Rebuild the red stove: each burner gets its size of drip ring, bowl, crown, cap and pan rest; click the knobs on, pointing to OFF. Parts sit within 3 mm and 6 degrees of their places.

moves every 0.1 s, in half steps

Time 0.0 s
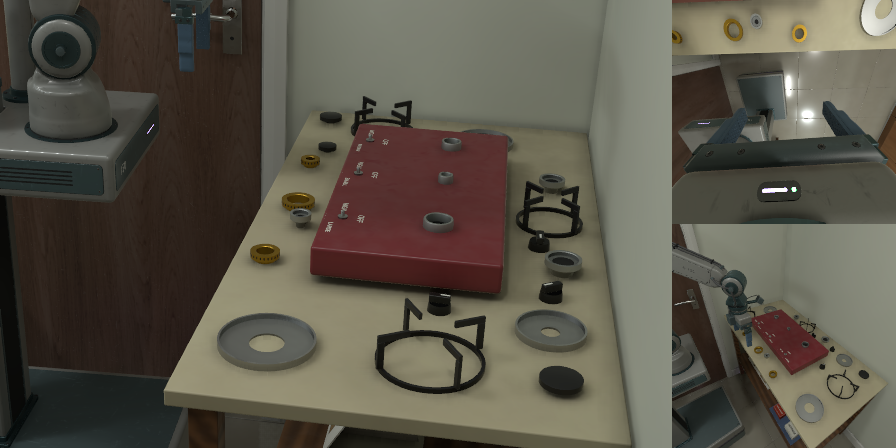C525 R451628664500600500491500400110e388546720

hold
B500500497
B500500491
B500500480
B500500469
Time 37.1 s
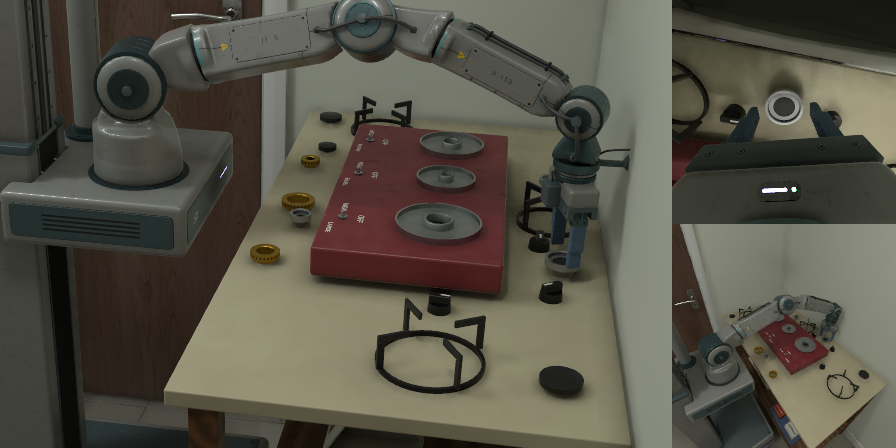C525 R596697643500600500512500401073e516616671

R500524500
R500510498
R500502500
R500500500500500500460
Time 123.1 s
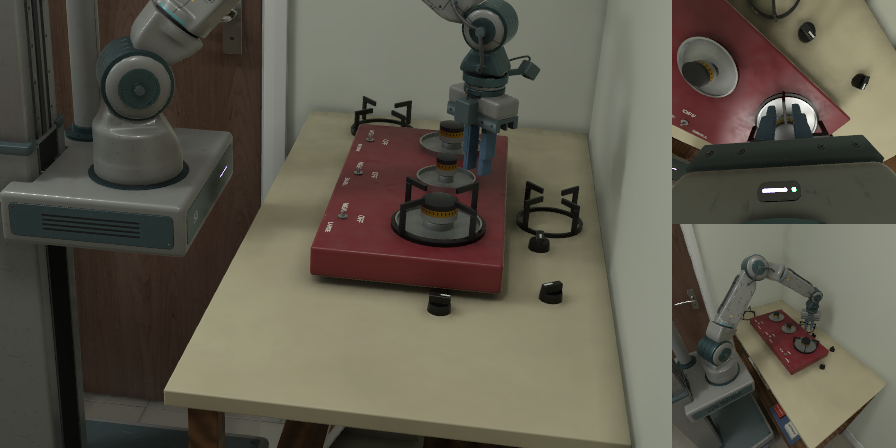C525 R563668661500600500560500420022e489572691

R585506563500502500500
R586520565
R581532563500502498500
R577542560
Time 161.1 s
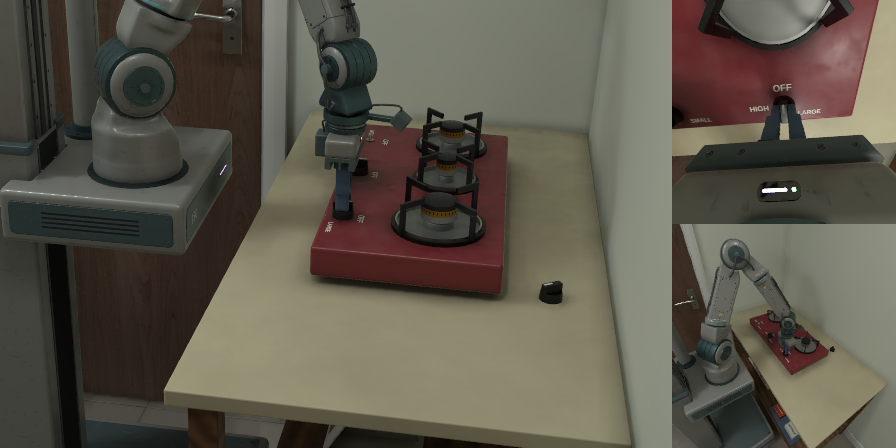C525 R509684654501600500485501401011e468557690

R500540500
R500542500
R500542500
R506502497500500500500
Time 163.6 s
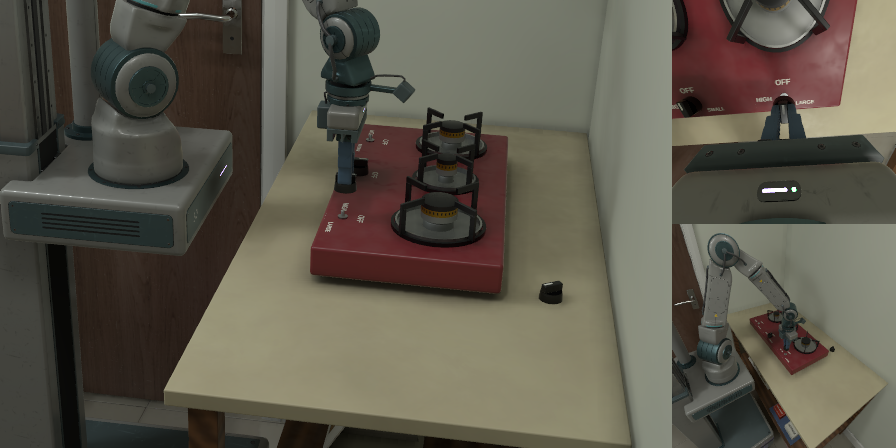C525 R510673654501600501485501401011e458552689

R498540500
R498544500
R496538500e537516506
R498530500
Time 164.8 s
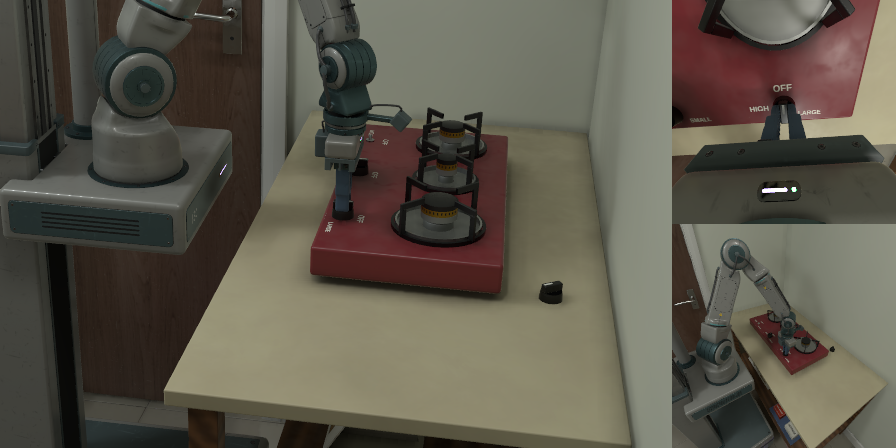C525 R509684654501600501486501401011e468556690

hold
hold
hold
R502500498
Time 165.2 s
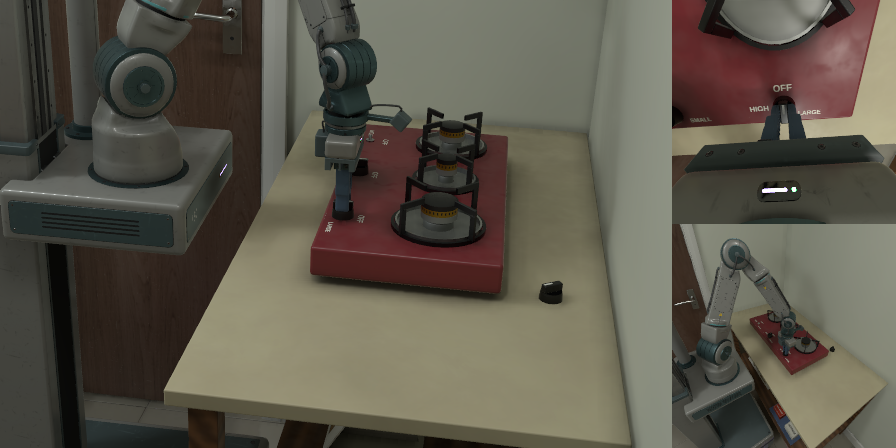C525 R509684654501600501486501401011e468556689

R502498498
R502486498
R504470498
R504446500
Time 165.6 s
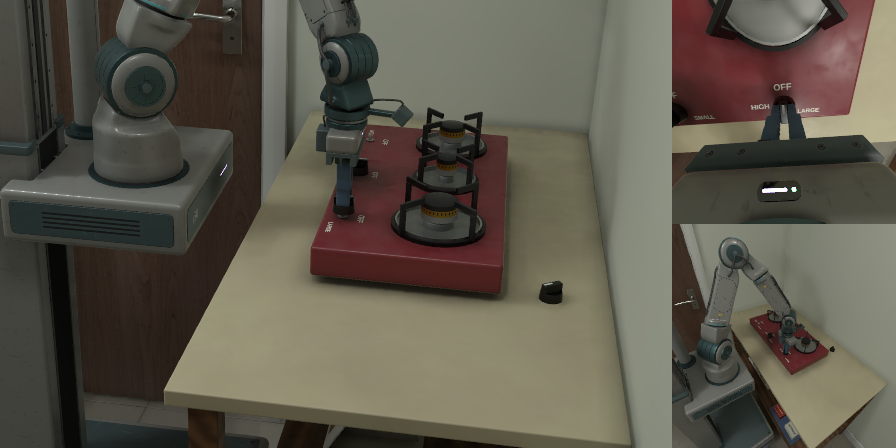C525 R510680654501600501486501401011e466555689

R504442500
R502454500
R502470500
hold
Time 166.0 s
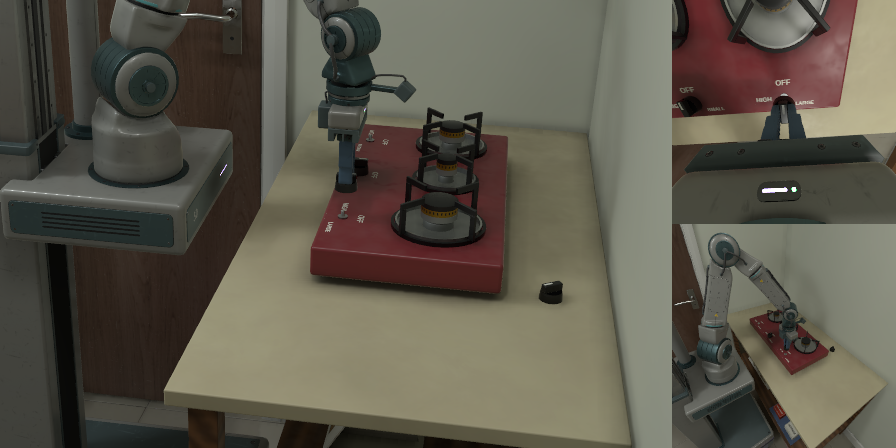C525 R510672654501600501486501401011e458552689

hold
hold
hold
hold
R498514500
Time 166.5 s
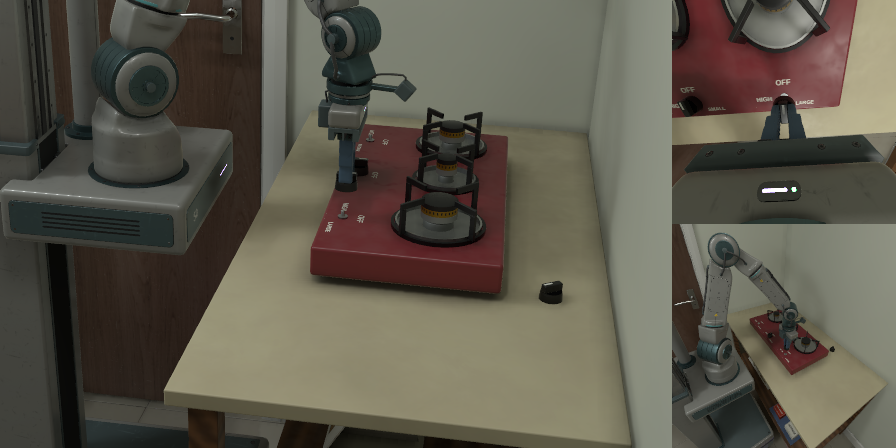C525 R510672654501600501486501401011e458551689

R498528500
R496540500
R496544500e541516506
R496540498
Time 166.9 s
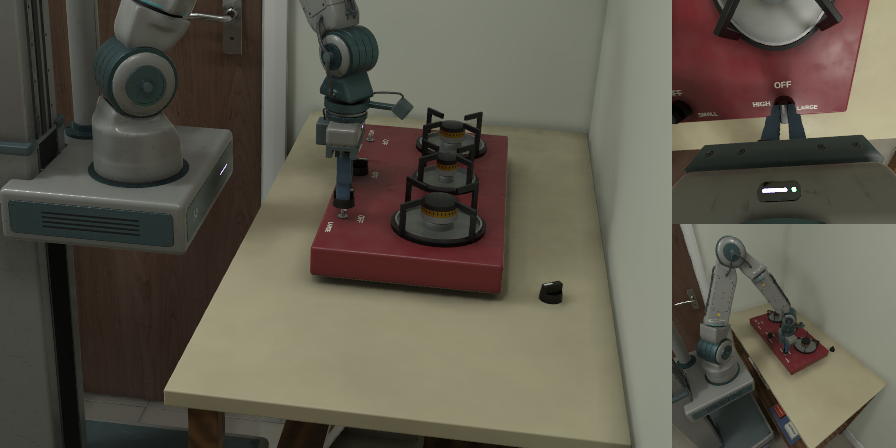C525 R509680654501600501486501401011e464554690

R498532500
R500528500
R500526500
R500524500
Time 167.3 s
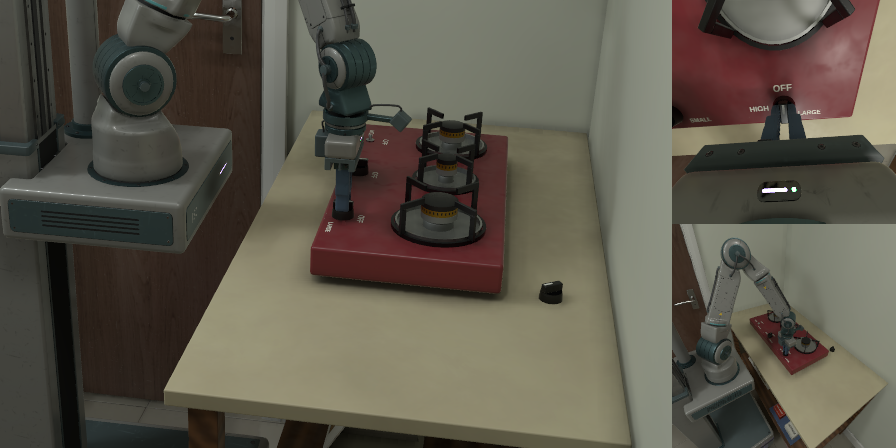C525 R509684654501600501486501401011e469556689

R500532500
hold
R500534500
hold
hold
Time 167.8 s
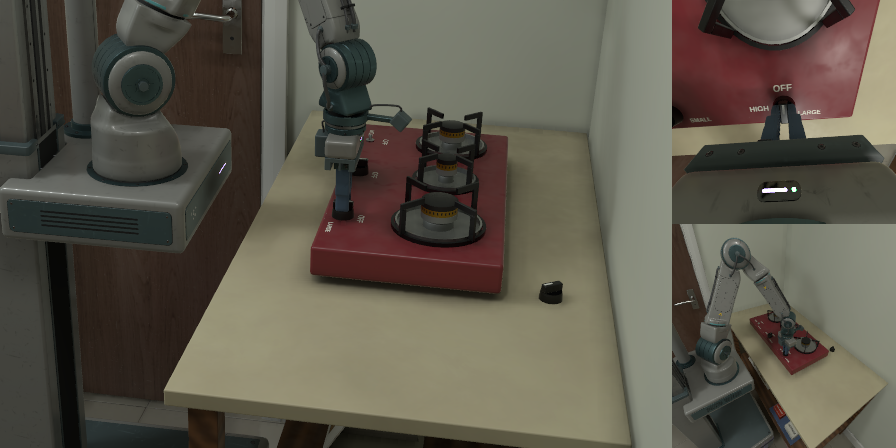C525 R509684654501600501486501401011e469556689

R500516500
R500500500
R500498500
hold
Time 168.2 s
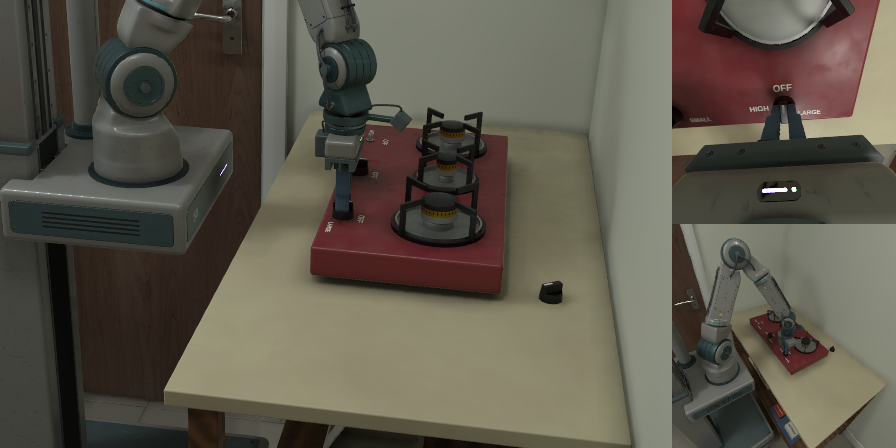C525 R509684654501600501486501401011e468556689

hold
hold
hold
R500496500500500500514
hold
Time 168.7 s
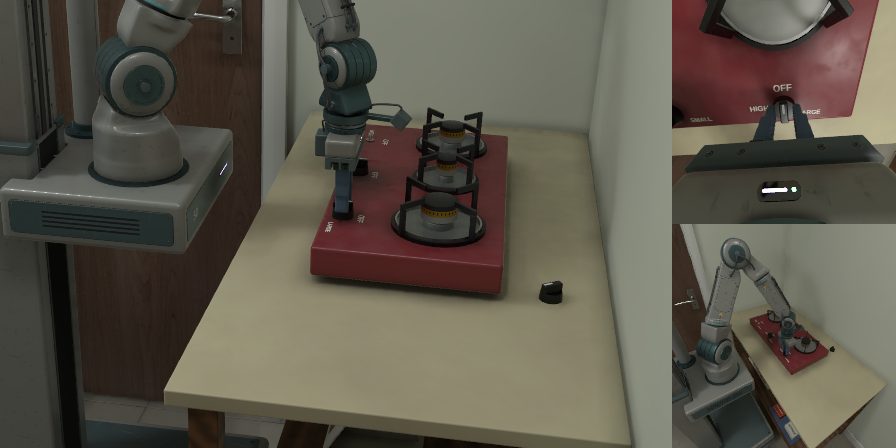C525 R509683654501600501486501401025e468556689

hold
hold
R500494500
R500478500500502500500
R513462494500508500526
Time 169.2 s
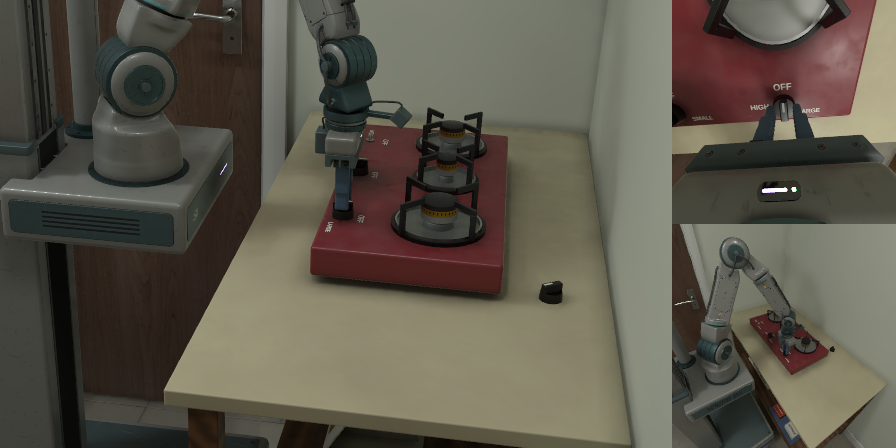C525 R509682654501600501486501401025e466555689

R534450484500516500500
R559450473500524500500e514510515
R581456465500530500500
R594466459500532500500
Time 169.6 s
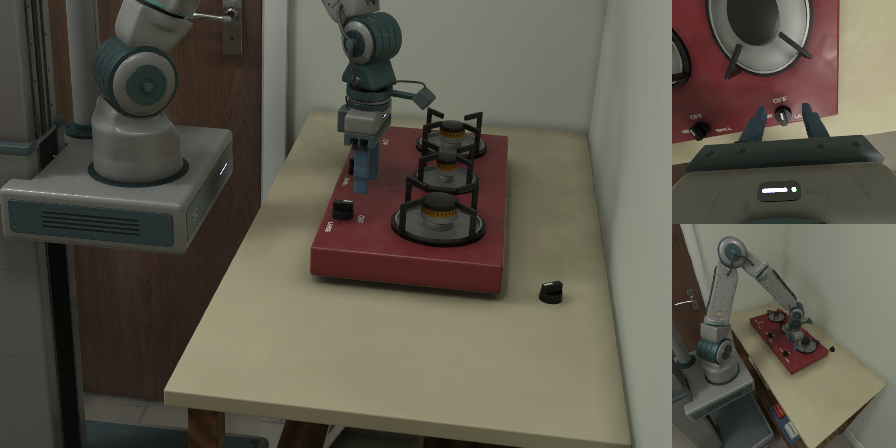C525 R520671650501600501471501404051e468556692

R602474455500534500500
R604482454500534500500
R604490456500534500500e582560497
R604496456500534500500
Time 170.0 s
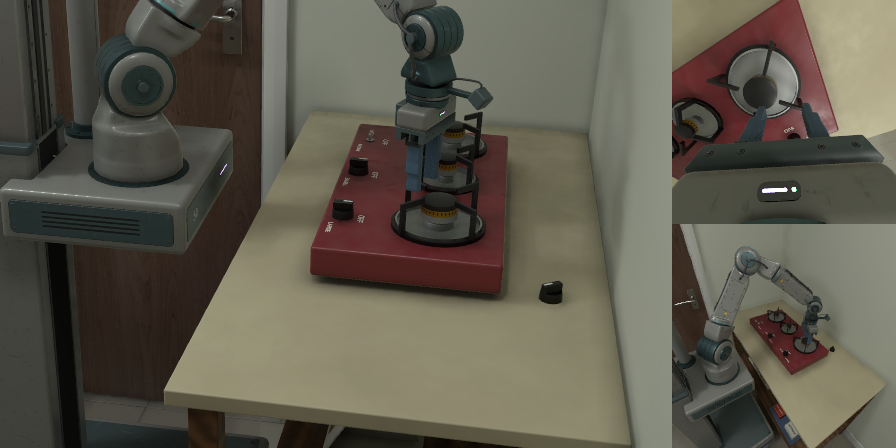C525 R539667642500600500451501413051e484566692

R604502454500534500500
R603508452500534498500
R602516455500532498500
R602524457500532498500
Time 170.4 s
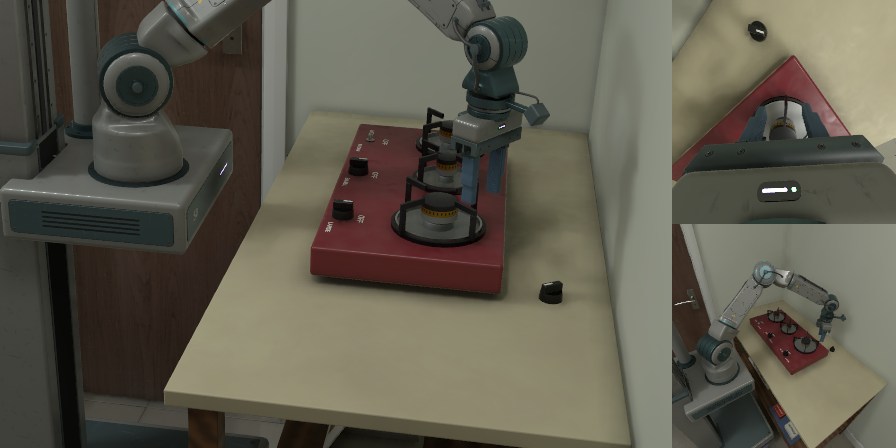C525 R563669632500600500430500429051e499582685

R600534457500534498500e567598450
R592550460500534498500
R583566465500534498500
R567576470500532498500
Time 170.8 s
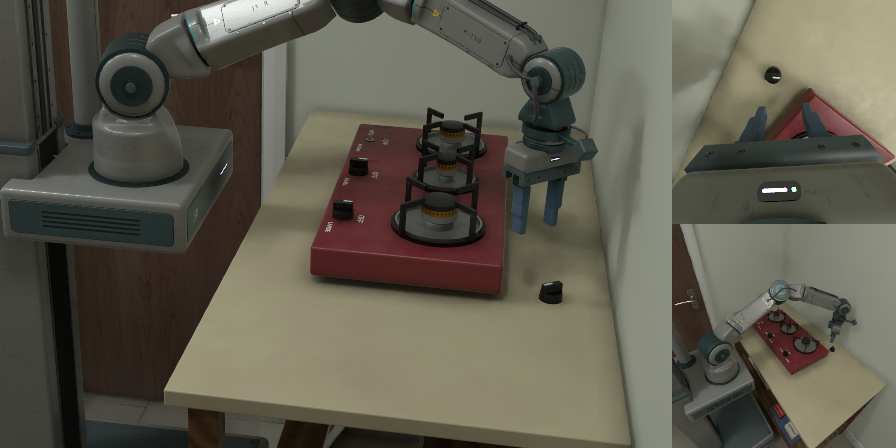C525 R582678624500600500415500448051e512602674

R546580479500528498500
R525574489500522498500
R511556495500514498500
R504534498498508498500
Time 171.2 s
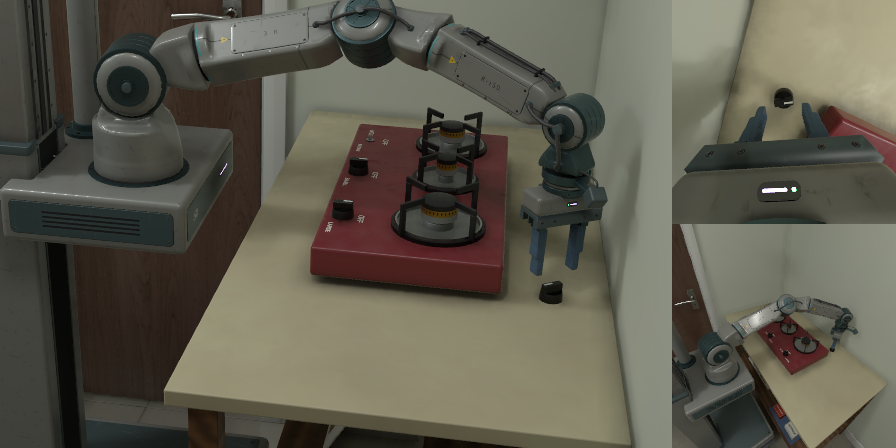C525 R588693622500600501407500462051e516616667

R500516498
R500504500500500500500
R500500500
hold
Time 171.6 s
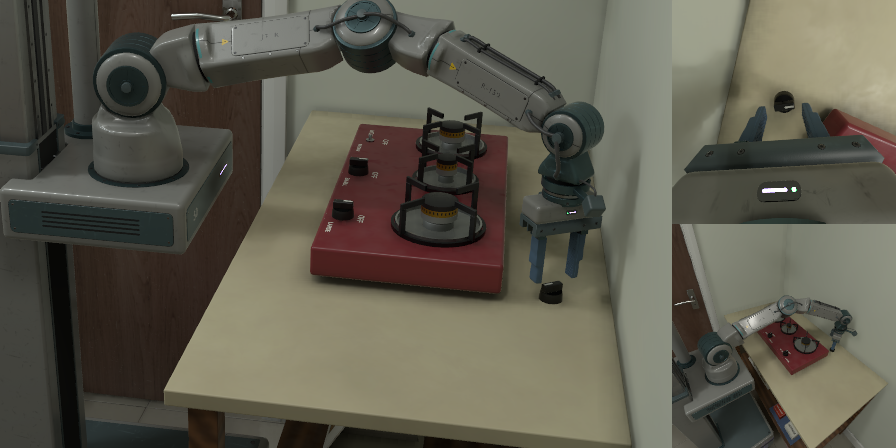C525 R588695621500600500407500463051e516617667

hold
hold
hold
R500514500
R500528500
